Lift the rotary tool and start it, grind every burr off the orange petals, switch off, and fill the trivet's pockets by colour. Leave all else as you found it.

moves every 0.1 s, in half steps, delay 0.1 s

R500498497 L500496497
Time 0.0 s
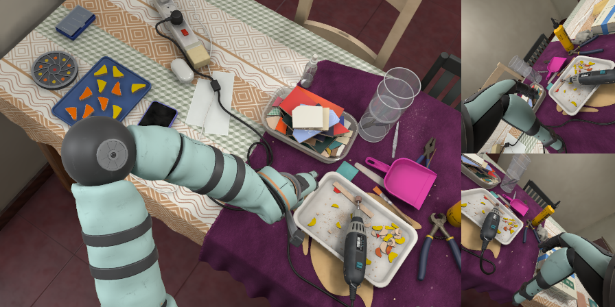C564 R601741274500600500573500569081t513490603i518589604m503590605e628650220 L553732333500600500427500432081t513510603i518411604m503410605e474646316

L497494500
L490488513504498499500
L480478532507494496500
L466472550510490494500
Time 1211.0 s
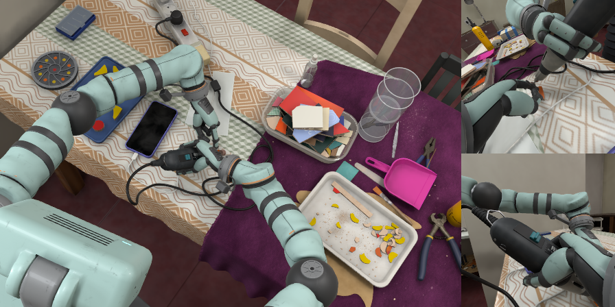C564 R493770372415553491473473593014t509514606i516545602m504535592e556725291 L505786395474592471413491549000t527435580i524408602m504466554e440731378

R502496499500498500500
hold
R502496499500498500500
hold
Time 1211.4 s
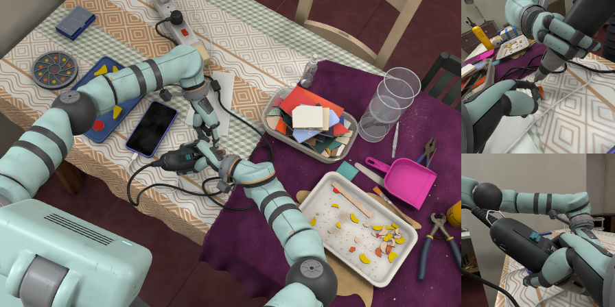C564 R493770371415552490473473592014t509514606i516545602m504535592e556725292 L505786396474592471413491548000t527435580i525408602m504466554e440731378

R502496499500498500500 Li494511503
hold
R500496500500498500500
R500496497
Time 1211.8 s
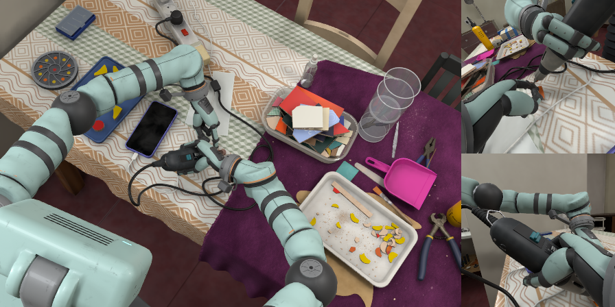C564 R494770371415552489472473592014t509514606i516545602m504535592e555725292 L505786396474592471413491548000t527435580i524408602m504466554e440731378

R500496497500498500500
hold
R502496499500498500500
hold
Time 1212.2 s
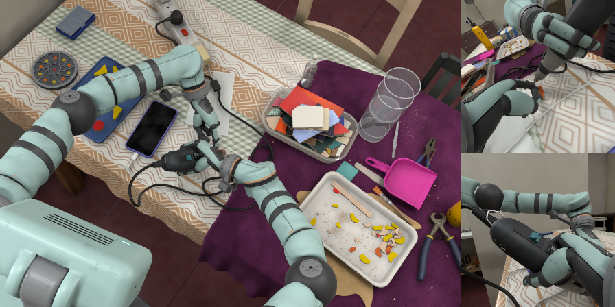C564 R494770371415552489471473592014t509514606i516545602m504535592e555725292 L505786396474592472413491548000t527435580i524408602m504466554e440731378

R502496499500498500500
hold
R502496499500498500500
Li493510503
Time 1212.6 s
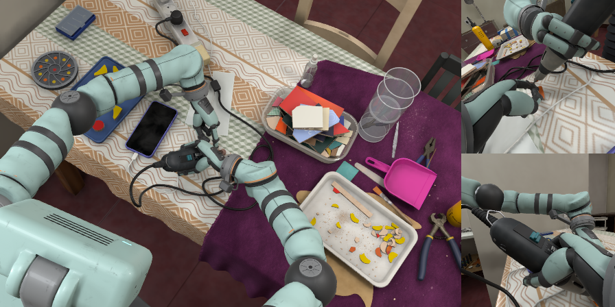C564 R494770371415552488470473592014t509514606i516545602m504535592e555725292 L505786396474592471413491548000t527435580i524408602m504466554e440731378

R502498499502498499500
hold
R500496500500498500500
hold
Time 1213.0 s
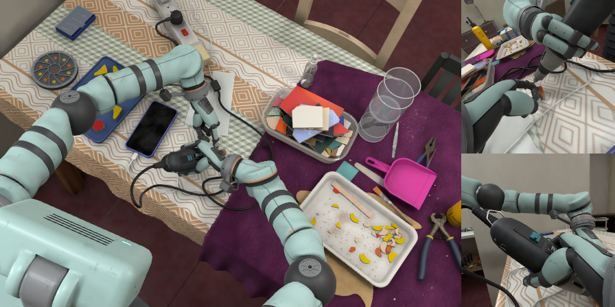C564 R494770371416552487470473591014t509514606i516545602m504535592e555725292 L505786396474592472413491548000t527435580i524408602m504466554e440731378

R502496499500498500500
hold
R500496497500496500500
R500496497
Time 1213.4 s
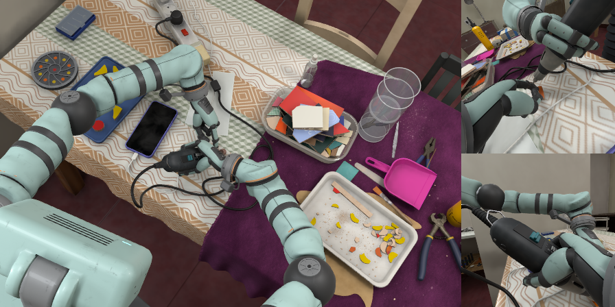C564 R494770371416552487469473591014t509514606i516545602m504535592e555725292 L505786396474592472413491549000t527435580i524408602m504466554e440731378

R502496499
hold
R502496499500498500500
Li493511503
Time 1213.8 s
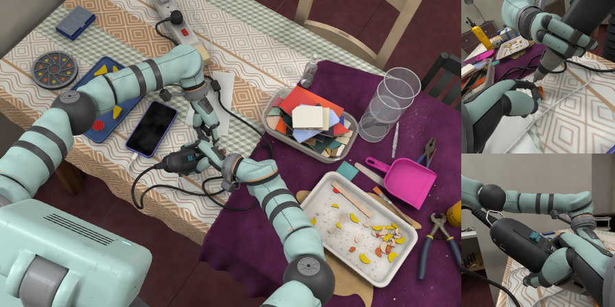C564 R494770371416552486468473591014t509514606i516545602m504535592e555724293 L505786396474592472413491549000t527435580i524408602m504466554e440731378

R502496499500498500500
hold
hold
hold
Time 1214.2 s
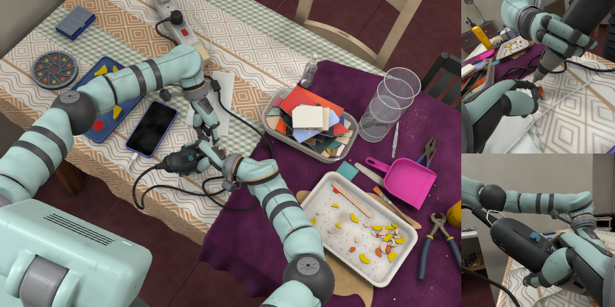C564 R494770370416552485467473591014t509514606i516545602m504535592e554724293 L505786396474592472413491549000t527435580i524408602m504466554e440731378

R502496499500498500500
R503496497500496500500
hold
hold
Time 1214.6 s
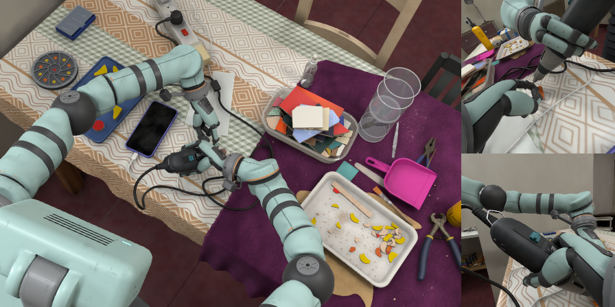C564 R495770370416552484466473590014t509514606i516545602m504535592e554724293 L505786396474592472413491549000t527435580i524408602m504466554e440731378

hold
hold
R500498497500498500500
R500498497500496500500
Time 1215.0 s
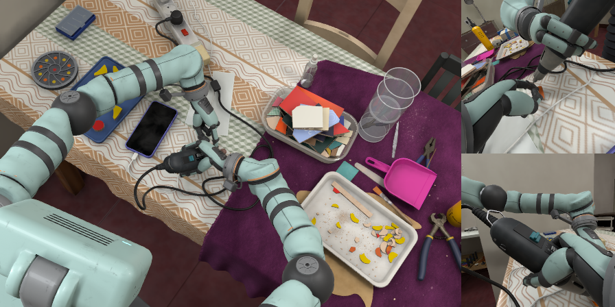C564 R495770370416552484466473590014t509514606i516545602m504535592e554724293 L505786396474592472413491549000t527435580i524408602m504466554e440731378

R502496499
hold
R502496499
R502496499502498499500
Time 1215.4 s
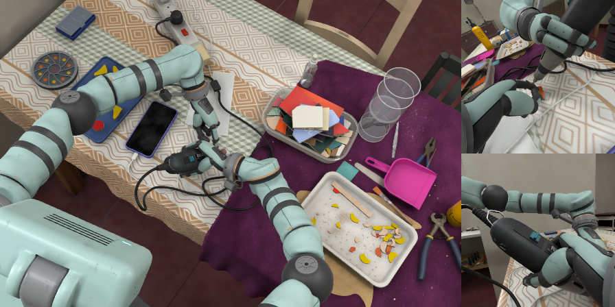C564 R495770370416552483465473590014t510514606i516545602m504535592e554724293 L505786396474592472413491549000t527435580i524408602m504466554e440731378

hold
R502496499500498500500
hold
R502496499500498500500
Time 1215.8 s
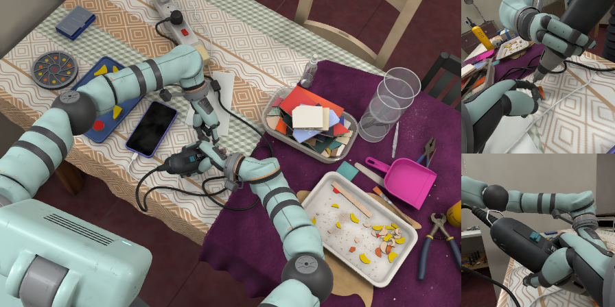C564 R495770370417552482464473589014t509514606i516545602m504535592e554724293 L505786395474592472413491549000t527435580i524408602m504466554e440731378

hold
R499496498500498500500
hold
R502496499
